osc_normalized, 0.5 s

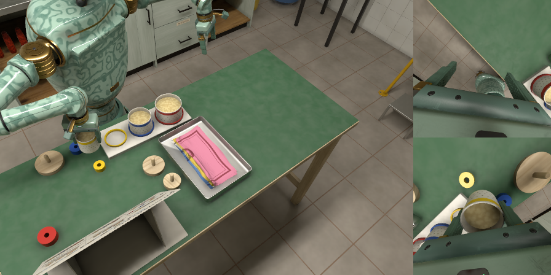R 310 -322 943, -2 -1 -100, -81 -58 2, 73. L 450 330 1016, 18 3 -98, 17 -99 0, 110. Base. Camera 997 -743 1905, -26 54 -80, 87 49 5

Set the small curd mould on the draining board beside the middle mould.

[0.114, 0.363, -0.042, 0.000, 0.000, 0.000, -0.21, 0.000, 0.000, 0.000, 0.000, 0.000, 0.000, -1.00, 0.000, 0.000, 0.000]
